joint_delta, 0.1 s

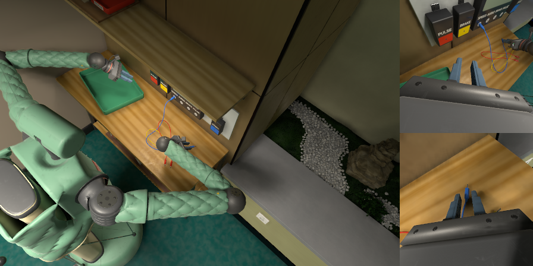R joints 79 43 -107 131 -158 98 115, 659 -161 35, 71 -28 -64, -37 -93 0, 25. L joints 64 85 -62 133 -92 41 3, 635 315 262, 54 -57 -61, -72 -69 1, 22. Torso joints 616. Base. Camera 21 -647 1501, 44 29 -85, 68 -73 10

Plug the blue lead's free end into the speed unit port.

R500500489479494479502500 L500500500500500500500500 B500500500
